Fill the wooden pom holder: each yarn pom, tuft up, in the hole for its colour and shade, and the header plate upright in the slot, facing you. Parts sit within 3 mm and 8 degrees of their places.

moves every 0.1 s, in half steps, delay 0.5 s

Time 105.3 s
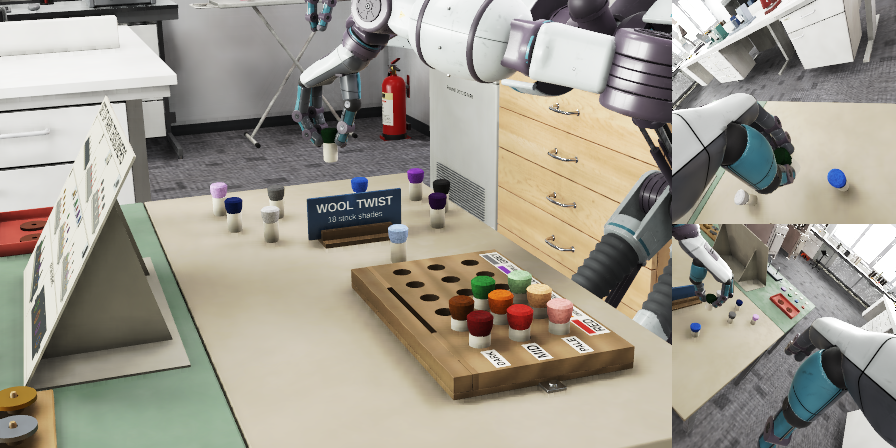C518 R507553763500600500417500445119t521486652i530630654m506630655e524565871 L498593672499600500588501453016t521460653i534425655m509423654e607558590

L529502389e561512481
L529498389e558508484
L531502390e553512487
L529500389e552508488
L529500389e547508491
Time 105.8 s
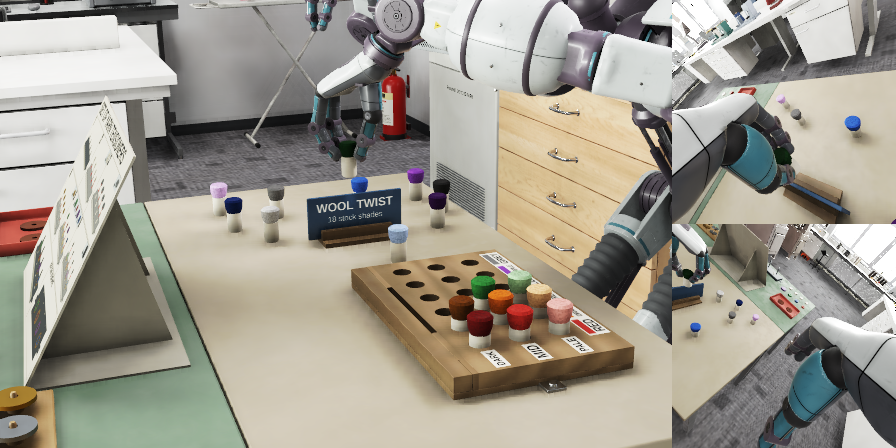C518 R507553763500600500417500445119t521486652i530630654m506630655e524565871 L506593644499600500588501453016t521460653i534425655m509423654e626561582

L529500389e542506493
L531502390e535506494
L531500390e532504495
L529502389e525504497
L529500389e520502497
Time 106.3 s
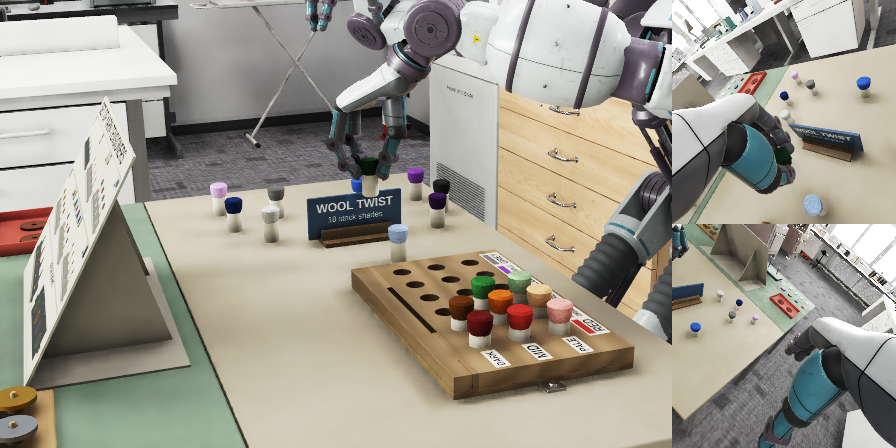C518 R507553763500600500417500445119t521486652i530630654m506630655e524565871 L513593615499600501588501453016t521460653i534425655m509423654e641565578

L529500389e518498498
L529500389
L529502389
L530512391
L529520393e497502501
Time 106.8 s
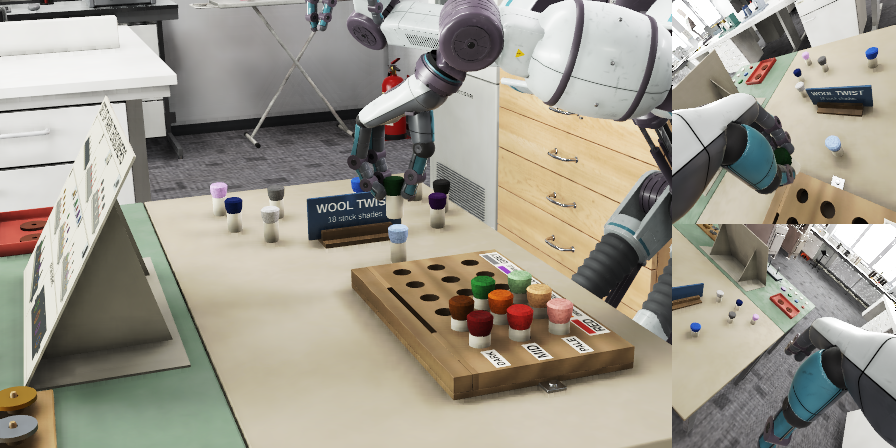C518 R507552763500600500417500445119t521486652i530630654m506630655e524565871 L521593587500600501588501453016t521460653i534425655m509423654e651566576

L525536404
L521548420
L514558449
L505550476
L500532494
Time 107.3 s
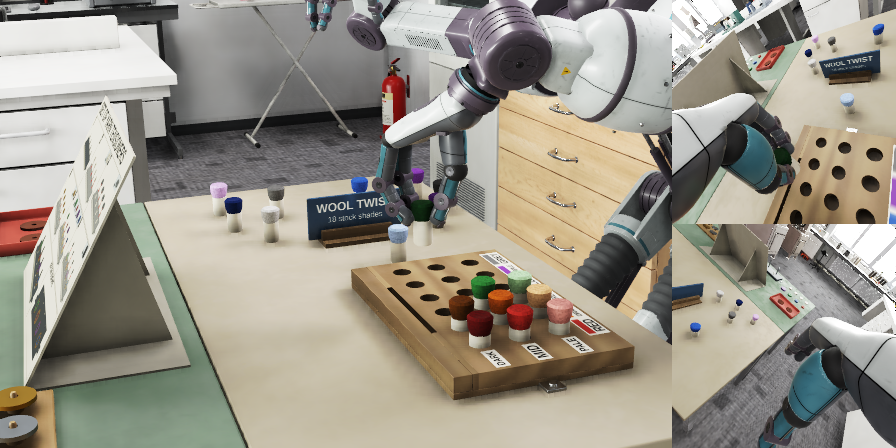C518 R507553763500600500417500445119t521486652i530630654m506630655e524565871 L528595558500600501588501453016t521460653i534425655m509423654e653567576

hold
L499500502
hold
hold
hold
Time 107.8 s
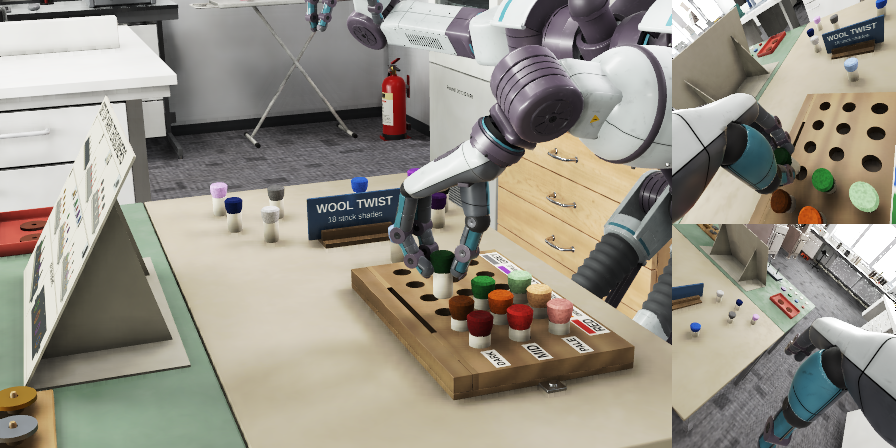C518 R507553763500600500417500445119t521486652i530630654m506630655e524565872 L532607543500600501588501453016t521460653i534425655m509423654e652571576

L502506501
L504512501
L504518501
L502520501
L500524500e504502500
L500524500
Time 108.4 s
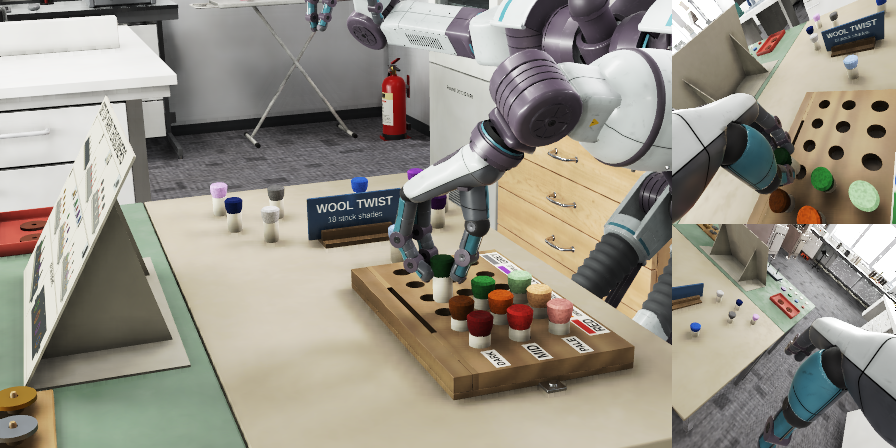C518 R507553763500600500417500445119t521486652i530630654m506630655e524565872 L532607544500600500588500453016t521460653i534425655m509423654e652572576

L501514498
hold
L500500500
hold
L500502500t500493498i499504499m500503499
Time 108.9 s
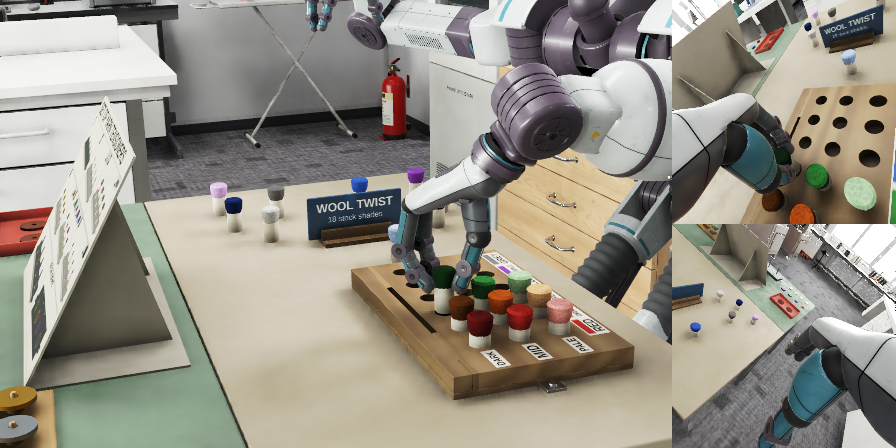C518 R507553763500600500417500445119t521486652i530630654m506630655e524565872 L533612544500600500588500453016t521460653i534425655m509423654e653573576

L500510500t500498500i500501500m500501500
L500518500t500501500i500499500m500499500
L500516500
Li500499500m500499500
Lt500501500i500499500m500499500
Lt500503500i500496500m500496500
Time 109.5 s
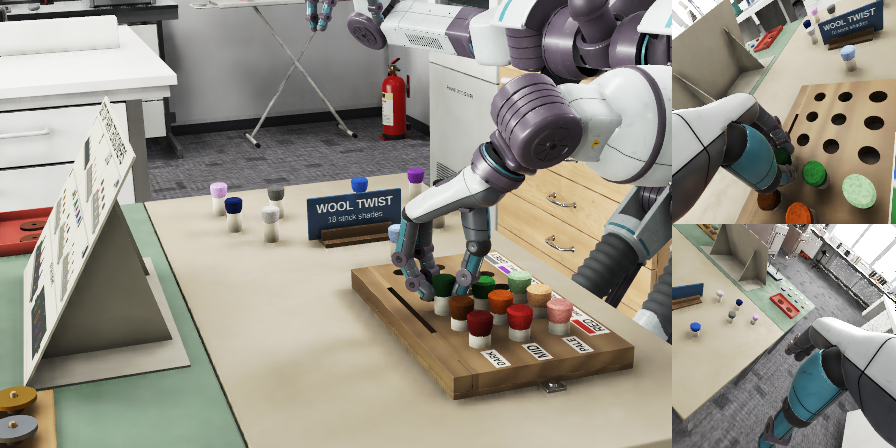C518 R507553763500600500417500445119t521486652i530630654m506630655e524565872 L533614544500600500588500453016t521460653i534425655m509423654e653574576

L500502500t500507500i500492500m500492500
Lt501510500i500490500m500490500
Lt501507500m500494500
Lm500498500
Lt500501500
